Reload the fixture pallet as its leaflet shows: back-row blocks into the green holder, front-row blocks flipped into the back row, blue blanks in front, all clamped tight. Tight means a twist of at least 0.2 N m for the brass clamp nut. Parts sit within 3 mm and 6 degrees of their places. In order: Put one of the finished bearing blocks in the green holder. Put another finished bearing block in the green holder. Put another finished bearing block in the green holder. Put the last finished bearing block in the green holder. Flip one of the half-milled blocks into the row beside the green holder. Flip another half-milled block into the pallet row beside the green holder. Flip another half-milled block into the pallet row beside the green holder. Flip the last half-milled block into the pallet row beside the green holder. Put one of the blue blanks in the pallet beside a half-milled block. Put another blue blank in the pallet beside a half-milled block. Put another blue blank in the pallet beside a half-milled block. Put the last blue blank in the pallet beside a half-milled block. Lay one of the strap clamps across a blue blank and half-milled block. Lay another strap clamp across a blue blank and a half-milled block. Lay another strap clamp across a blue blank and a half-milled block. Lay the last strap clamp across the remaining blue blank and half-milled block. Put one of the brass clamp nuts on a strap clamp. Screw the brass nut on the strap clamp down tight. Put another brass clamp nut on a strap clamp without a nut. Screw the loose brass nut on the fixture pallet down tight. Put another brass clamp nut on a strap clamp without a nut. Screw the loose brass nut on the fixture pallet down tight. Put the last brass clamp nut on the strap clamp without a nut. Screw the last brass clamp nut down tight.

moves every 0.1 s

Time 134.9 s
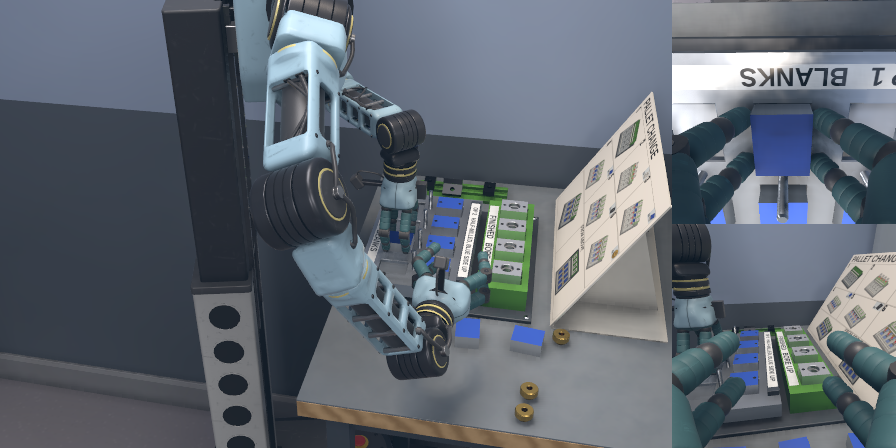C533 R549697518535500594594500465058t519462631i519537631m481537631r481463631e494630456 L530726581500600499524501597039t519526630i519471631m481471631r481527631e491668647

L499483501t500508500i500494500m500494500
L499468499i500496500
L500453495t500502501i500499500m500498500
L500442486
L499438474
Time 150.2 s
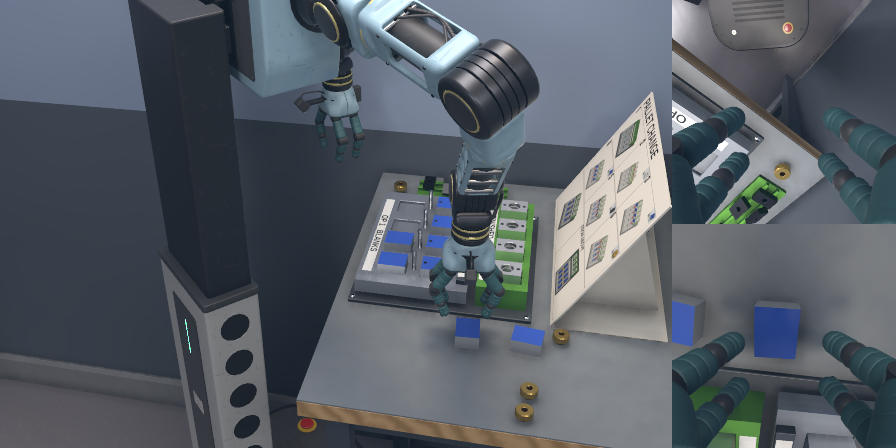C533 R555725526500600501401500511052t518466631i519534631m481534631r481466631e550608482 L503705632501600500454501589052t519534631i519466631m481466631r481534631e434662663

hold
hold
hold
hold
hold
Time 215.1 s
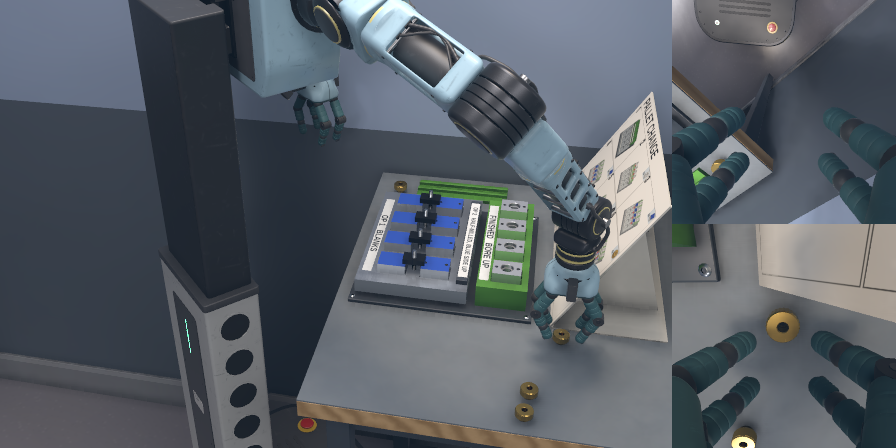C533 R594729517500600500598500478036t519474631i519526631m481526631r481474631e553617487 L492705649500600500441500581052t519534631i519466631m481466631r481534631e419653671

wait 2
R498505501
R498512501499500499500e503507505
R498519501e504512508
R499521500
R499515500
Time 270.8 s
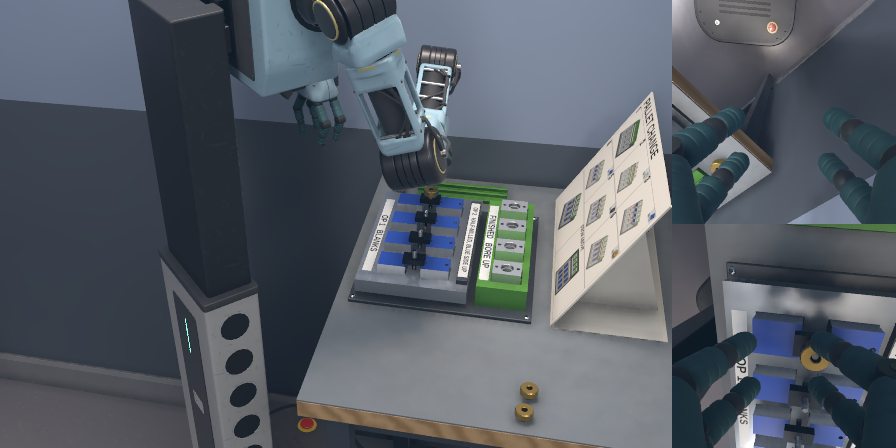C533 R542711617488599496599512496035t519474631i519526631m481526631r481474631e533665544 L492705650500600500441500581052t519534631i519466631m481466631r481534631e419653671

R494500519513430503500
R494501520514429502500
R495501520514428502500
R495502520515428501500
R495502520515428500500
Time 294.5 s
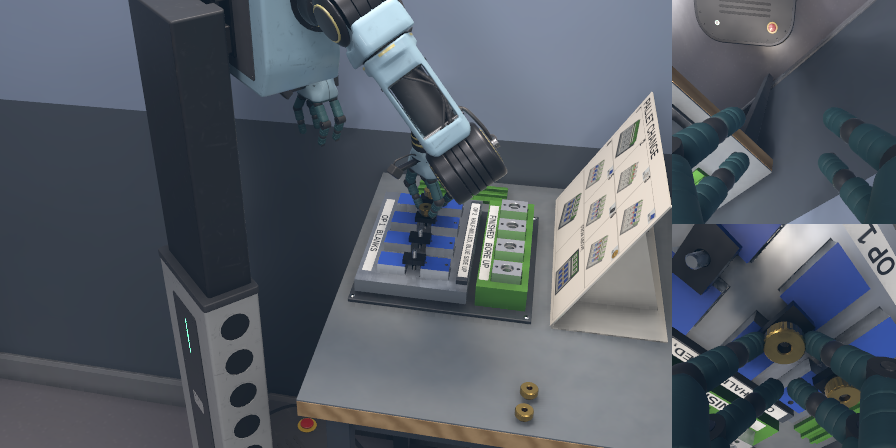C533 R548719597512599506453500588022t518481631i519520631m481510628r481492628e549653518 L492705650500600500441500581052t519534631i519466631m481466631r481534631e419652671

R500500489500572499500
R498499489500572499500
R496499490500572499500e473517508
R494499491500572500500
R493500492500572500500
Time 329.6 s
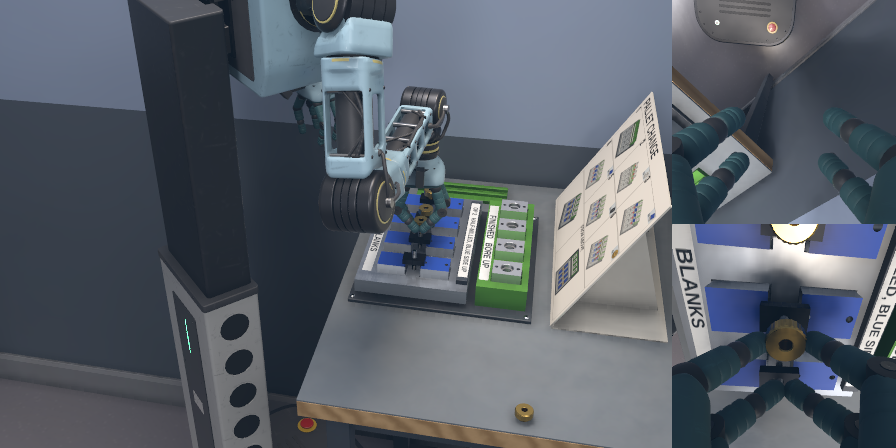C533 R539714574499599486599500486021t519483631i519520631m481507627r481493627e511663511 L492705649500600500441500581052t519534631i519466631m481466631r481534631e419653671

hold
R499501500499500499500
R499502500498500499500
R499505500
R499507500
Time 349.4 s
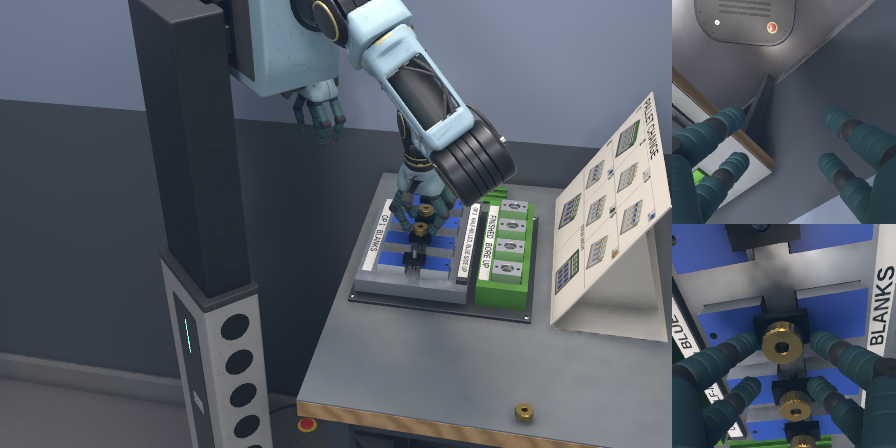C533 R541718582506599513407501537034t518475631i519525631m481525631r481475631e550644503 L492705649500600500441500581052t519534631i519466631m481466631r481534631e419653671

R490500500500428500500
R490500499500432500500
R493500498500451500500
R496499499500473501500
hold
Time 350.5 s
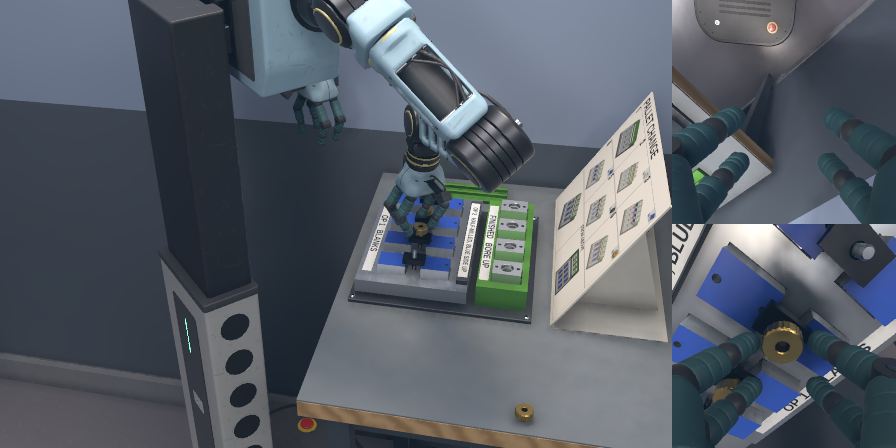C533 R538718582494599512411500455032t518476631i519524631m481524631r481476631e556639504 L492705650500600500441500581052t519534631i519466631m481466631r481534631e419653671

R500500500500504500500t500505500i500494500m500496500
R500500500500508500500i500495500m500496500r500505500
R501499500500515500500t500499500i500499500m500496500
R503499501500525499500m500496500r500504500
R505499500500542499500t500504499i500495498m500498499r500502499
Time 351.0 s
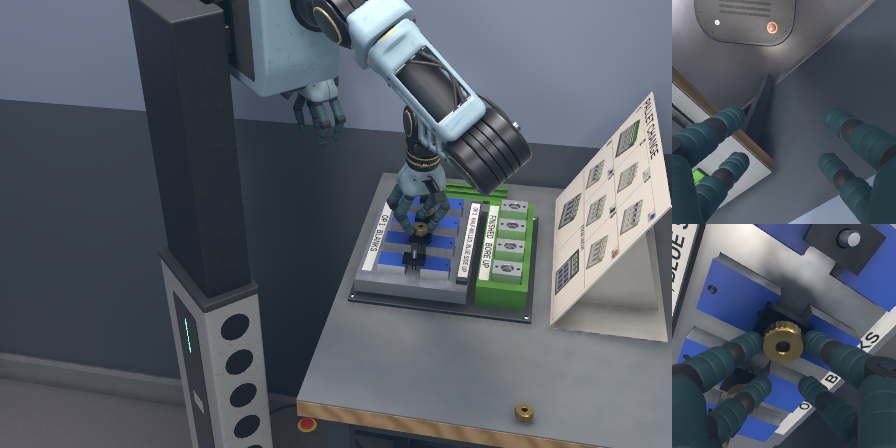C533 R539718583497599513403500474025t518479631i519520632m481518631r481483631e555640504 L492705650500600500441500581052t519534631i519466631m481466631r481534631e419653671

R507500500501557500500t500507498i500489497m500494498r500506498
R509500498501567500500
R509500496500571500500t500506498i500490497
R508500494500573499500
R507500493500574499500
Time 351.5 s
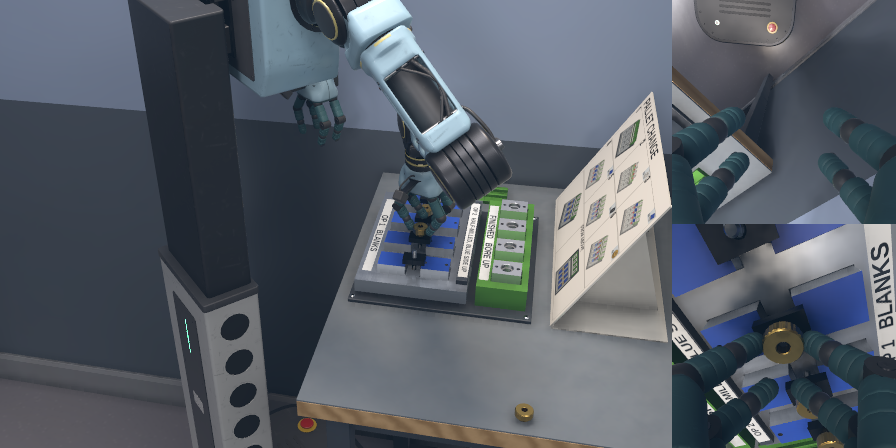C533 R543718582508599511423500563023t518480631i519519631m481513629r481488629e548645502 L492705650500600500441500581052t519534631i519466631m481466631r481534631e419653671

R505500491500575499500
R503500490500575499500
R501500489500574500500
R499500489500574500500
R497500489500574500500
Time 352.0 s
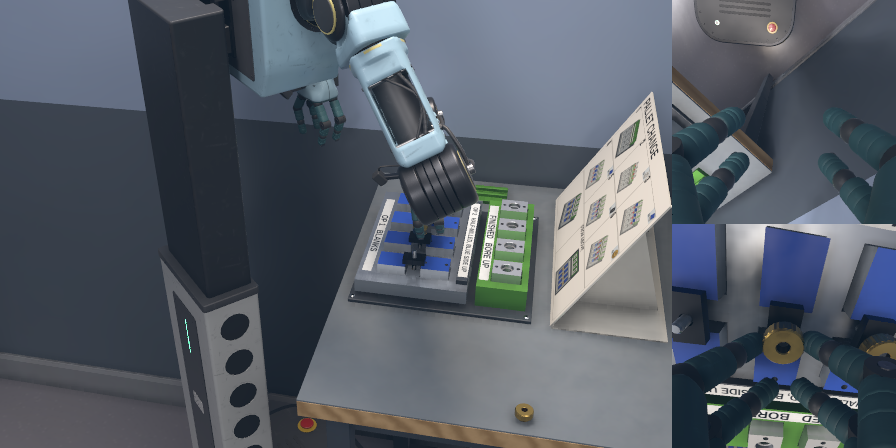C533 R544718578513599498517500599023t518480631i519519631m481512629r481488629e538652503 L492705650500600500441500581052t519534631i519466631m481466631r481534631e419653671

R495500490500574499500
R493500491499574499500
R491500492499574499500e465516511
R490500494500574500500
R489500496500574500500
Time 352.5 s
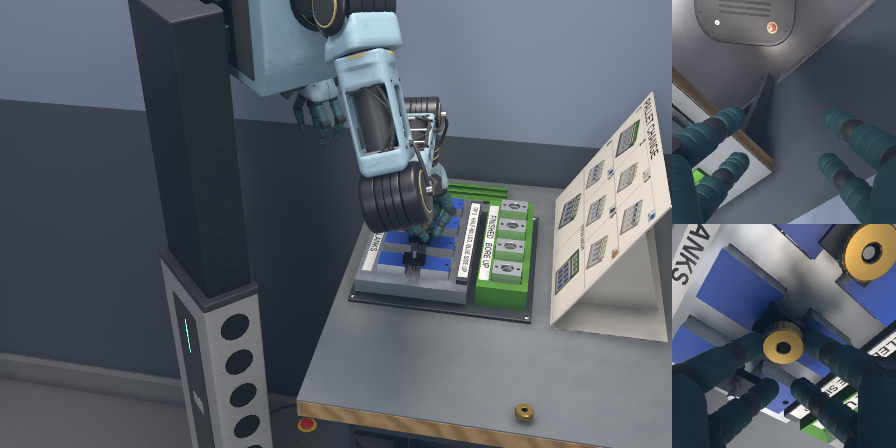C533 R542719574504599488594500534023t518480631i519519631m481512629r481488629e524659506 L492705650500600500441500581052t519534631i519466631m481466631r481534631e419652671

R488500498500574500500
R488500500499574500500
R489500503499574500500
R489500505499574500500
R491500507499573499500e453504530
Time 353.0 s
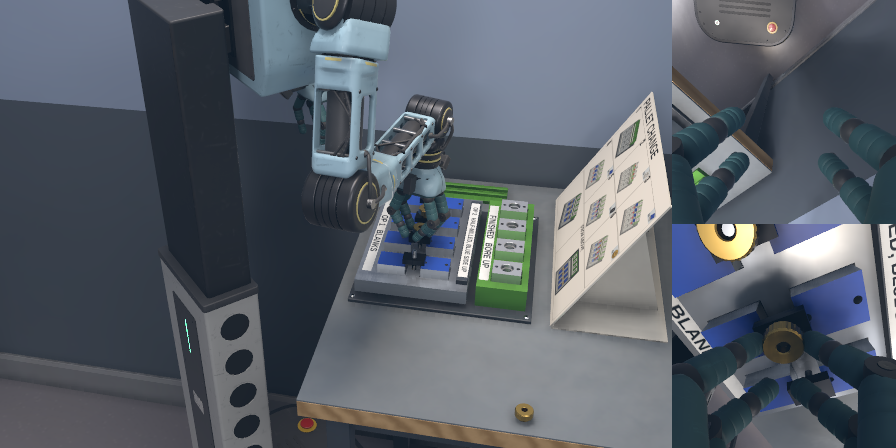C533 R537719575490599490576501435023t518480631i519519631m481512629r481488629e505664514 L492705650500600500441500581052t519534631i519466631m481466631r481534631e419652671

R492500508499573499500e454501532
R495500509500573499500e454498535
R496500509500570500500e457495537
R498500507500551500500
hold
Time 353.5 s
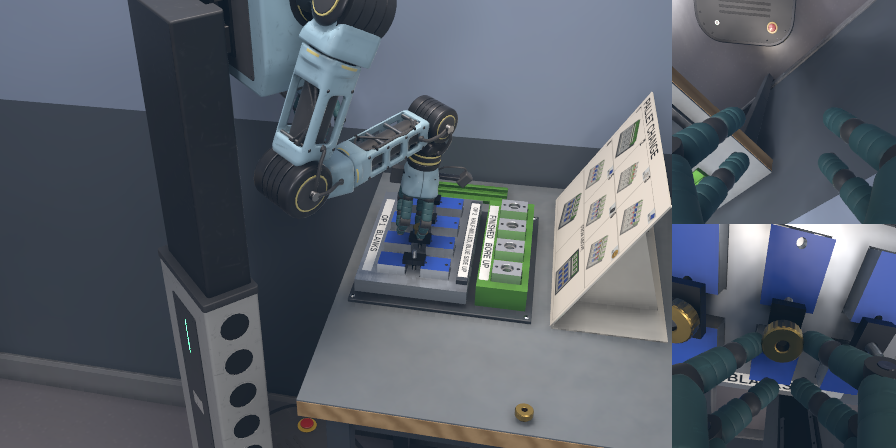C533 R535719578485599500499500400022t518480631i519519631m481512629r481488629e487663527 L492705650500600500441500581052t519534631i519466631m481466631r481534631e419653671

hold
R499499500500503499500
hold
hold
hold
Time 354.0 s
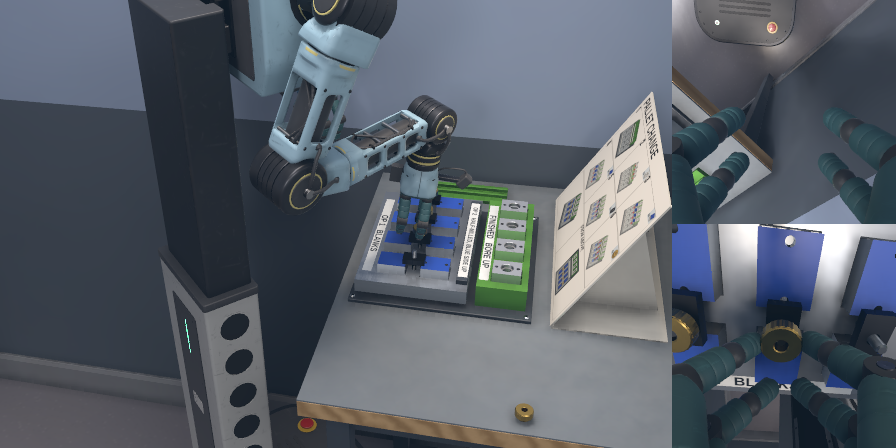C533 R535719578486599501489500401022t518479631i519518631m481512629r481488629e485663528 L492705650500600500441500581052t519534631i519466631m481466631r481534631e419653671

R499500499501491500500t500503500i500496499
R499500498501480500500t500501500i500501500
R500499495501461500500t500498500i500502500m500502500r500498500
R502499493500444499500t500496500i500504500m500505500r500495500
R504500491500433500500t500495500i500504500e544504464
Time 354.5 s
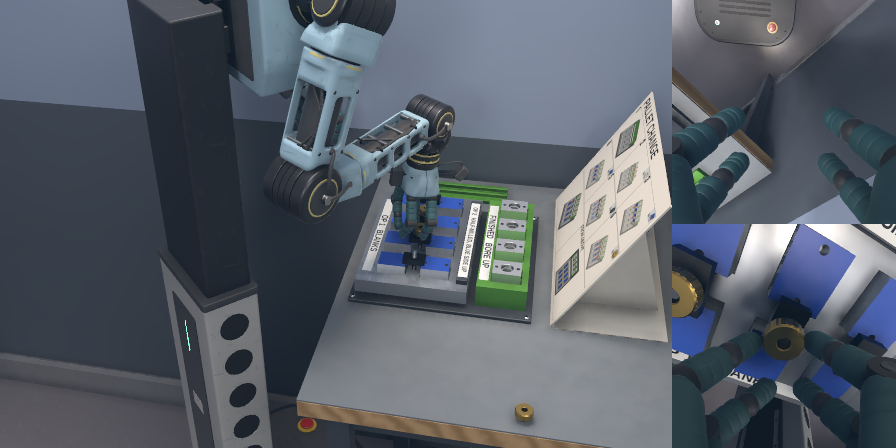C533 R535718577488599495534500406029t518476631i519522631m481515629r481486629e490664523 L492705650500600500441500581052t519534631i519466631m481466631r481534631e419653671

R506500491500428500500t500499500m500504500r500496500e550501464
R507500491500426501500e551498466
R508500493500426501500t500501500i500502500m500505501r500494501e551494470
R509500494500426501500m500506502r500493502
R510500496500426501500t500499500m500506502
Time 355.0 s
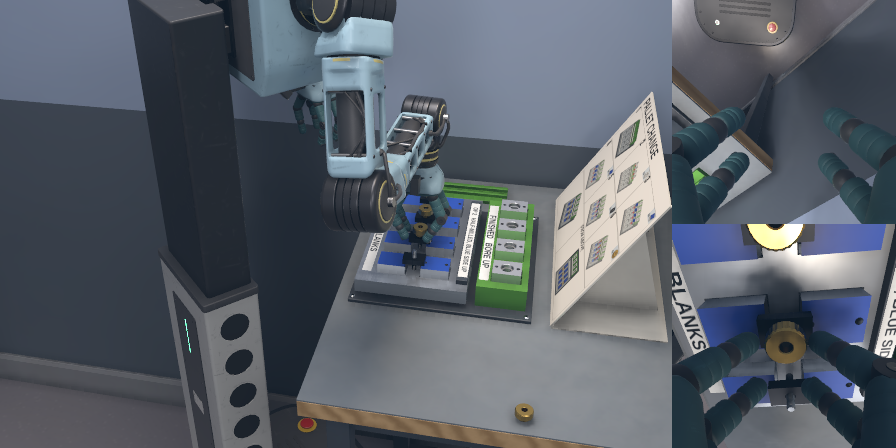C533 R539718574498599486598499482033t518476631i519525631m481522630r481479630e511663511 L492705650500600500441500581052t519534631i519466631m481466631r481534631e419652671

R510500499500426501500r500496501
R510500501500426501500
R509500503500426501500r500498500
R508500505500426500500m500501500
R507499506500426501500
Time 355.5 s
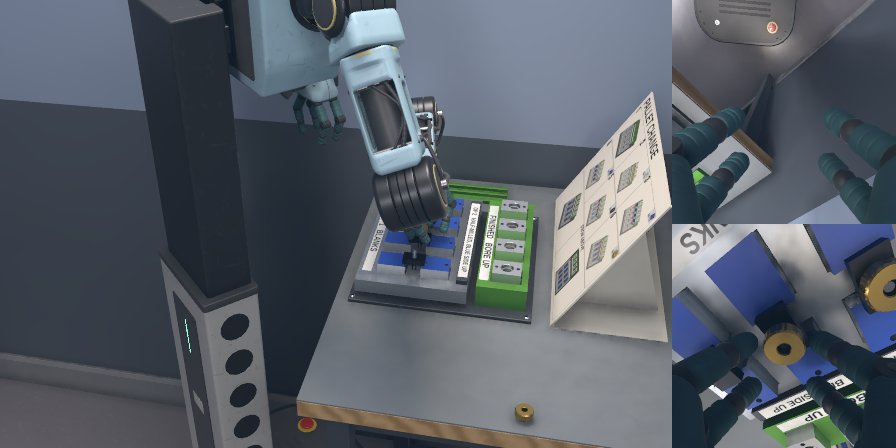C533 R543719576511599491564500577034t518475631i519525631m481524631r481475631e529657505 L492705650500600500441500581052t519534631i519466631m481466631r481534631e419652671

R505499507500426501500
R503500508500427501500
R501500509500427500500
R498500510500426500500
R496499509500426500500
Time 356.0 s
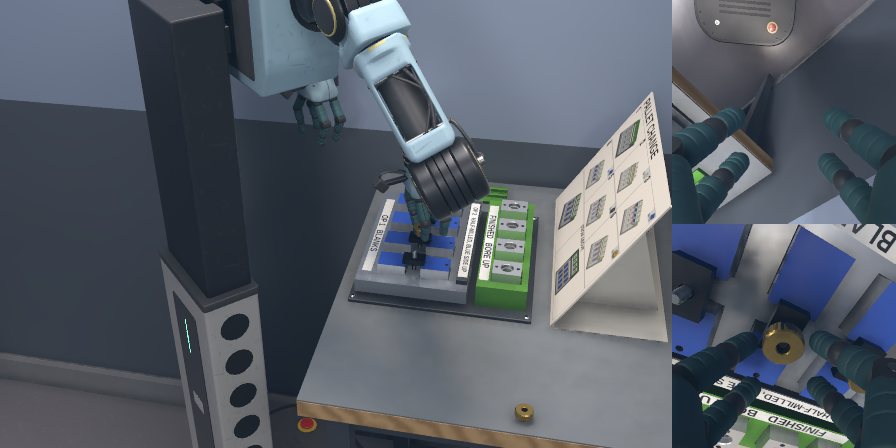C533 R544719579514599503476500597034t518475631i519525631m481525631r481475631e542650503 L492705649500600500441500581052t519534631i519466631m481466631r481534631e419652671

R494499508500426501500
R493499507500426501500
R491500505500426500500
R490500504500426500500
R490500502500426500500
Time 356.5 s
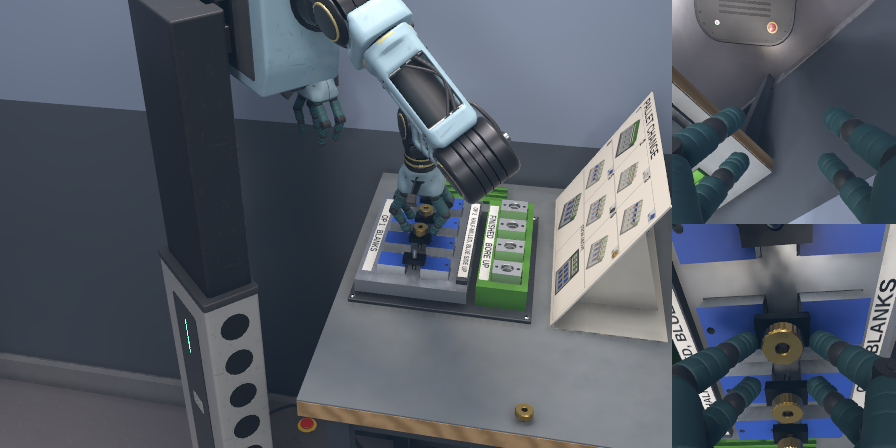C533 R540719583503599513401501517034t518475631i519525631m481525631r481475631e551643503 L492705649500600500441500581052t519534631i519466631m481466631r481534631e419652671

R489499500500426501500
R490499497500426501500
R491499496500430500500
R493500496500449500500
hold
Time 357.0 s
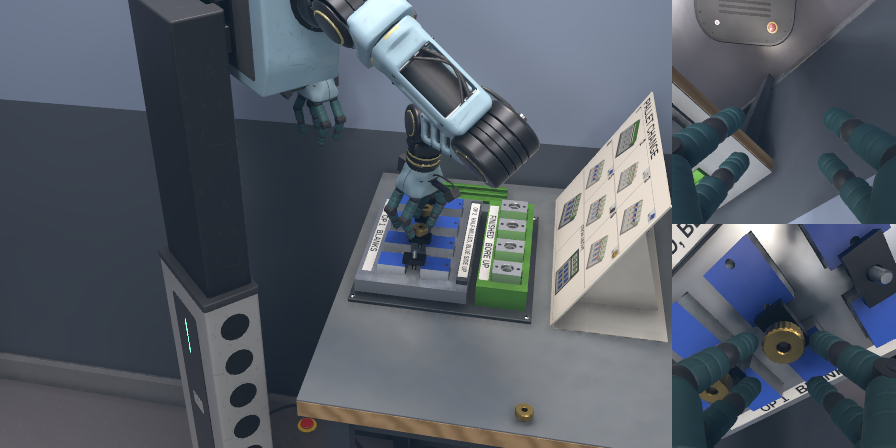C533 R537719582491599510427500432034t518475631i519525631m481525631r481475631e557638506 L492705650500600500441500581052t519534631i519466631m481466631r481534631e419652671

hold
R499499499500496500500
hold
hold
R499500500
R499500500500501500500t500505500i500494499m500495500r500504500
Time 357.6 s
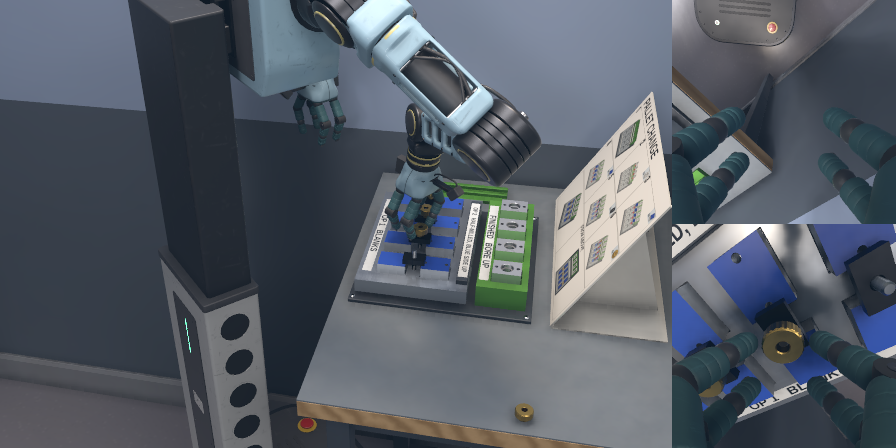C533 R537719581490599509431500427034t518475631i519525631m481525631r481475631e558638506 L492705650500600500441500581052t519534631i519466631m481466631r481534631e419652671

R499500500500502500500
R499499500500503500500t500505500i500494500m500495500r500504500
R500499500500505500500t500505500i500495500m500495500r500504500
R500500501500511500500t501500500i500501500m500496500r500504500
R501500501500519500500t500499500i500501500m500497500r500504500
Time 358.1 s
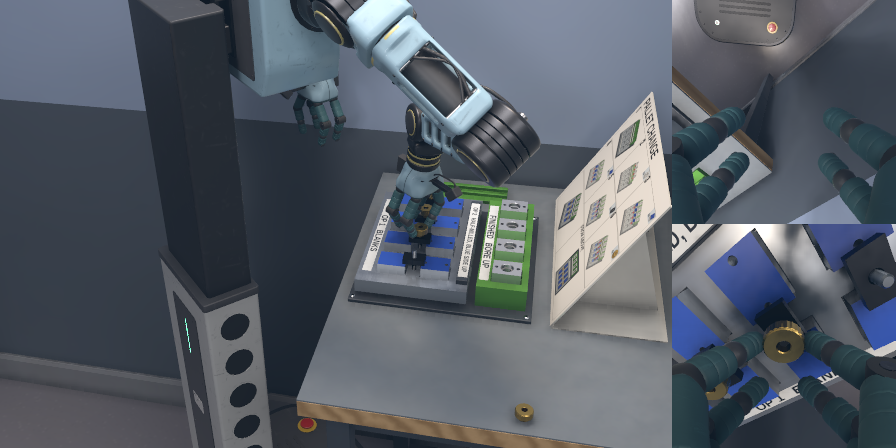C533 R537719582491599510427500432024t518480632i519520631m481518631r481481631e558638506 L492705650500600500441500581052t519534631i519466631m481466631r481534631e419652671

R503500502500533500500t500504499i500495499m500497499
R505500502500550500500t500508498i500489497m500493498r500506498
R508500502500563500500
R508499500501570499500t500507498i500490497m500495498r500505498
R509499498501573499500
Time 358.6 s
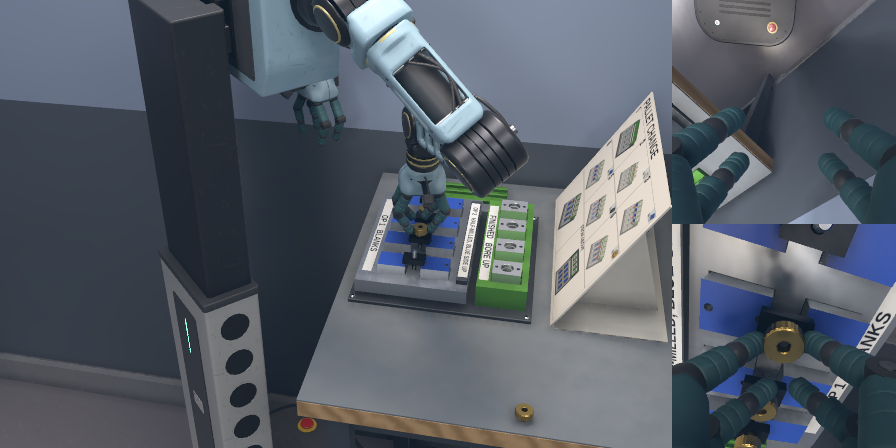C533 R540719583500599514400500504022t518481631i519519631m481511629r481488629e554641504 L492705650500600500441500581052t519534631i519466631m481466631r481534631e419652671

R508500496500574499500
R508500494500575500500
R507500493500575500500
R505499491500575500500
R503499490500574499500
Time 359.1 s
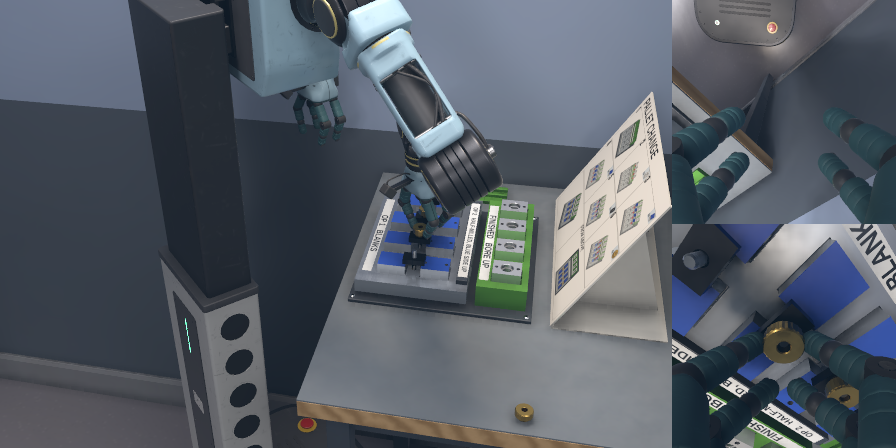C533 R544719581511599508445500583022t518481631i519519631m481510628r481489629e546647503 L492705650500600500441500581052t519534631i519466631m481466631r481534631e419652671

R501500490500574499500
R499500489500574499500
R496500490500575499500
R494500490500575500500
R493500491500575500500
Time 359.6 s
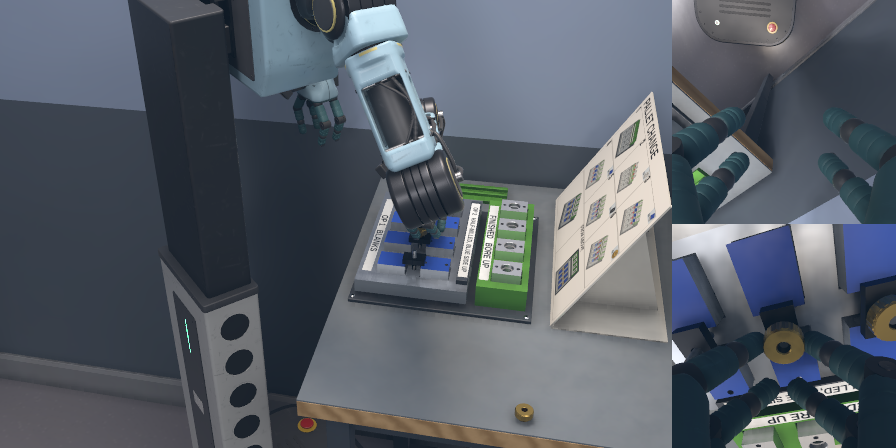C533 R544719576511599493554500584022t518481631i519519631m481510628r481489629e534654504 L492705649500600500441500581052t519534631i519466631m481466631r481534631e419652671

R491500493500574500500
R490499494499574500500
R489499497499574500500
R489500499499575500500e458514517
R488500501499575500500
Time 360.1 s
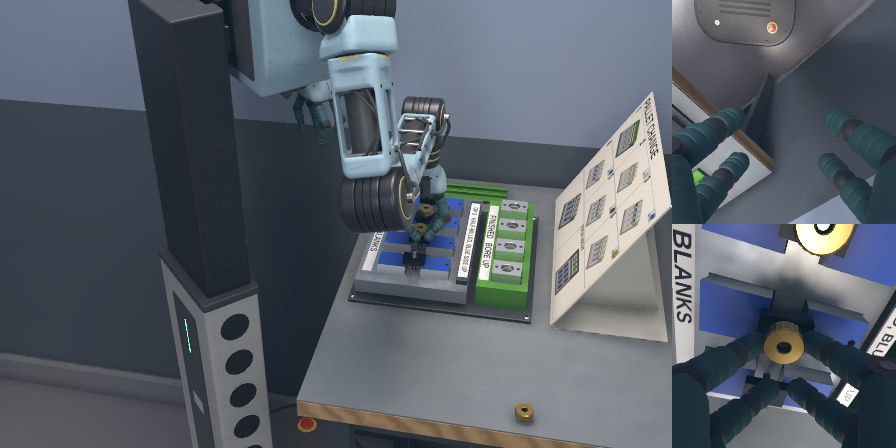C533 R540719574499599487600501494022t518481631i519519631m481510628r481489629e518661508 L492705649500600500441500581052t519534631i519466631m481466631r481534631e419653671

R489500503499574500500
R490500505500574500500
R491500506500574499500
R493500508499574499500e451502532
R495500509499574500500e453499536
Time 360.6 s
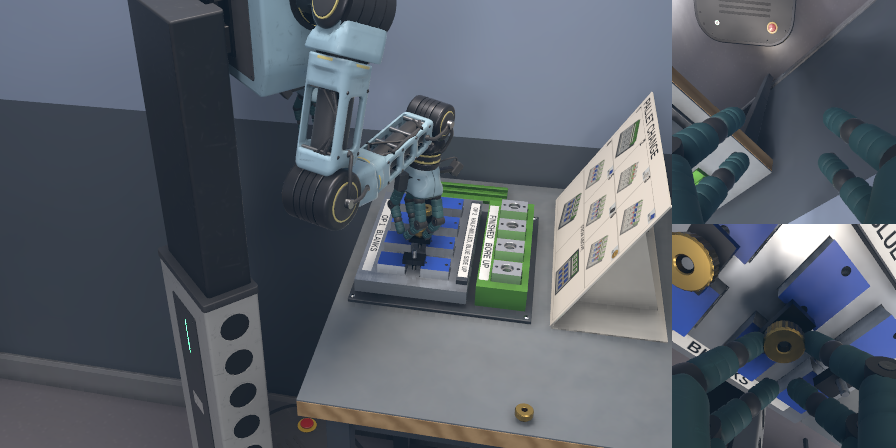C533 R536719576488599493554501416022t518481631i519519631m481510628r481489629e498664518 L492705650500600500441500581052t519534631i519466631m481466631r481534631e419653671

R497500510500574500500e455495539
R498500508500562500500e463493534
R499500505500539500500
hold
R499499500500506499500
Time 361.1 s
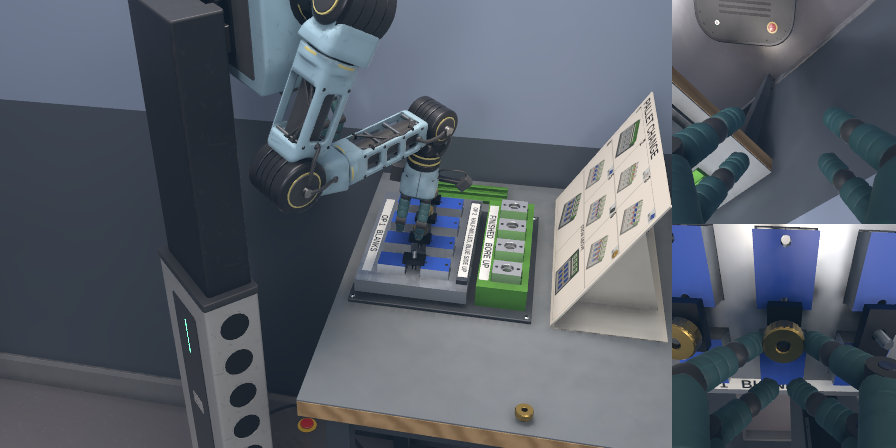C533 R536719579486599503481500402022t518481631i519519631m481510628r481489629e484662529 L492705650500600500441500581052t519534631i519466631m481466631r481534631e419652671

hold
hold
R499500499500491500500t500505498i500493498
R499500497500480500500t500502499i500498499
R499499495500461500500t500499500i500501500m500501500r500499500
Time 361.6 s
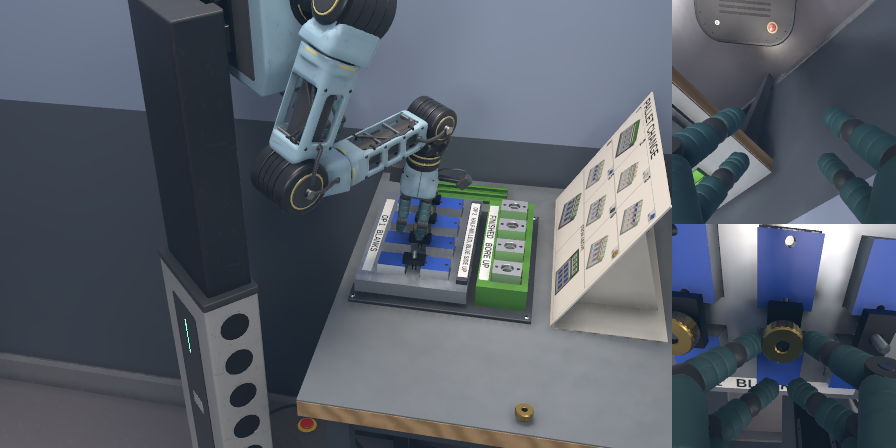C533 R535719579486599501492500400023t519480631i519519631m481510628r481489629e485663528 L492705650500600500441500581052t519534631i519466631m481466631r481534631e419652671

R500499492500444500500t500497500i500504500m500503500r500497500
R502499490500432500500t500495500i500505500m500506500r500494500e544505463
R505500490501426500500t500495500i500506500m500511502r500490502e550502462
R507500490500425501500t500497500i500503500m500511502r500491502e552498465
R508500492500424501500t500499500r500493502e552495469
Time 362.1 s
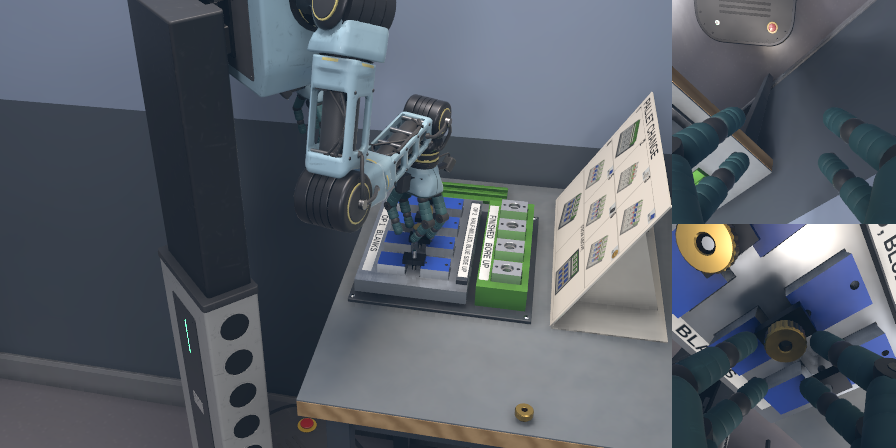C533 R537719575492599489577499436035t519474631i519526631m481521630r481479630e502664515 L492705650500600500441500581052t519534631i519466631m481466631r481534631e419653671

R509500494500424501500m500505501r500495501
R510500496500424501500m500503501
R510500498500424501500
R510500500500425501500
R509500502500425501500
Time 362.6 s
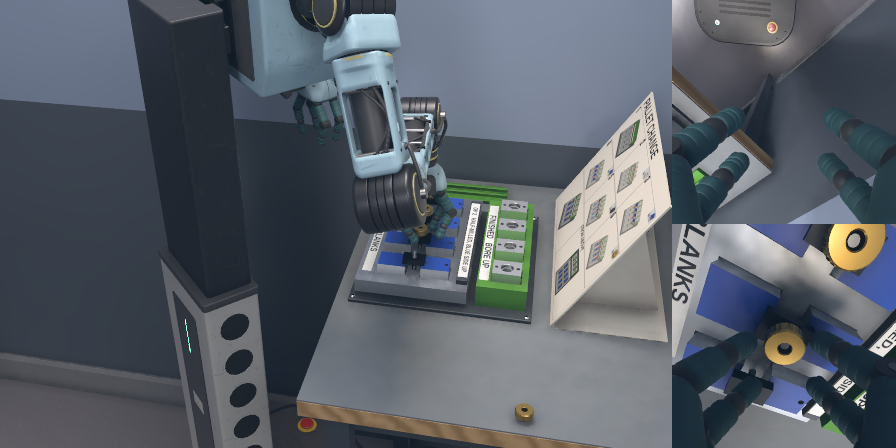C533 R541719574504599487596499528035t519474631i519526631m481524631r481475631e522660507 L492705650500600500441500581052t519534631i519466631m481466631r481534631e419653671

R509500504500425501500m500501500
R507500506500425500500
R506500507500425500500
R503500509500425500500
R501499509500425501500
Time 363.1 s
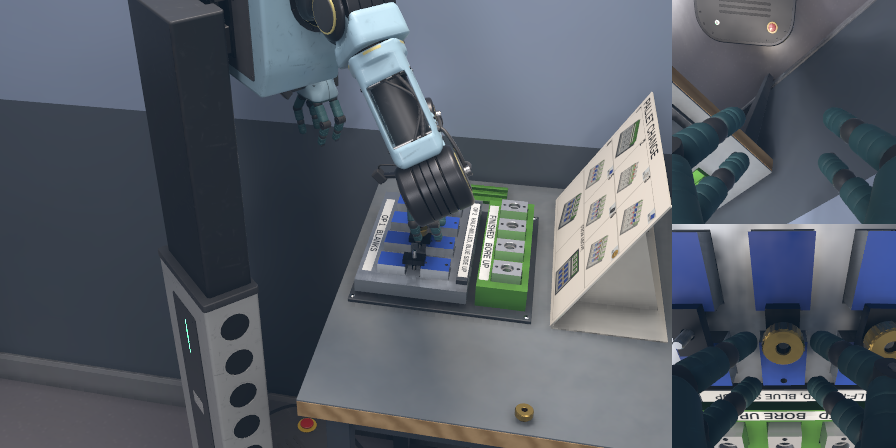C533 R544719578515599498511500599035t519474631i519526631m481525631r481475631e537653504 L492705650500600500441500581052t519534631i519466631m481466631r481534631e419653671

R499499509500425501500
R497499509500425500500
R495500508500424500500
R493500508500424500500
R491500506500425500500
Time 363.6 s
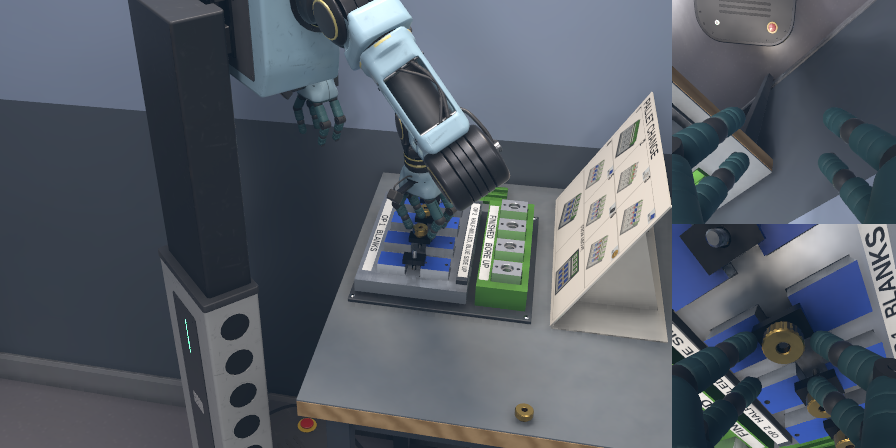C533 R542719582509599511418500557035t519474631i519526631m481525631r481475631e548645503 L492705649500600500441500581052t519534631i519466631m481466631r481534631e419653671

R490499504500425500500
R489499501500425500500
R489499500500424501500
R489500497500424501500
R490500496500428500500
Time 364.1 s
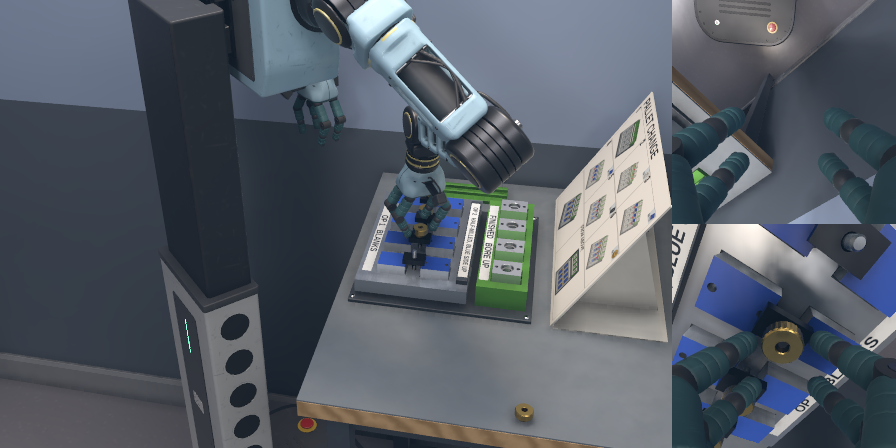C533 R538719582494599512410500456035t519474631i519526631m481525631r481475631e555640504 L492705649500600500441500581052t519534631i519466631m481466631r481534631e419653671

R493499496500448500500
hold
hold
hold
hold
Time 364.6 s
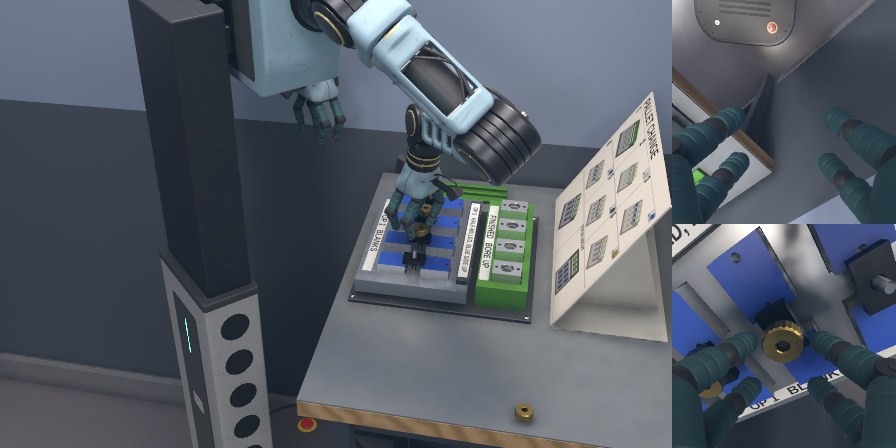C533 R537719581490599510431500428035t519474631i519526631m481525631r481475631e558638506 L492705650500600500441500581052t519534631i519466631m481466631r481534631e419653671

R499500500
Rt500505500i500494500m500495500r500504500
R499500500500501500500
R499500500500503500500t500505500i500494500m500495500r500504500
R499500500500505500500t500505500i500494500m500495500r500504500
R500500500500511500500t500501500i500499500m500495500r500504500
